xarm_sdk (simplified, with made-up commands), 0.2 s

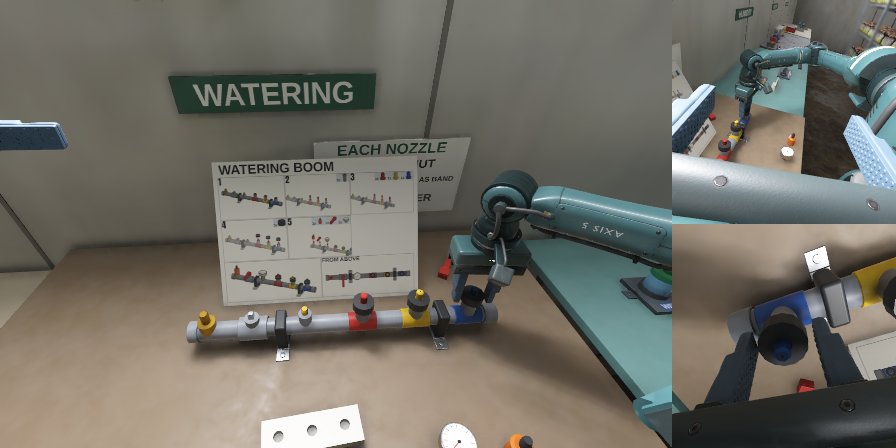R 408 -368 101, -1 -1 -100, 32 95 -1, 47. L 362 141 449, -8 -99 -7, -100 8 0, 110. Base. Camera 113 -24 549, 77 -22 -60, -28 -96 0
right.set_servo_cartesian([408.1, -368.1, 101.4, -179.4, -0.4, 161.4])
right.set_gripper_position(362)
left.set_servo_cartesian([362.0, 141.0, 449.0, 179.7, -86.0, -94.3])
left.set_gripper_position(850)
base.move(0.0, 0.0, 0.0)

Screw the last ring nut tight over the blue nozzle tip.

right.set_servo_cartesian([408.2, -368.1, 101.5, -179.4, -0.4, 161.5])
right.set_gripper_position(264)
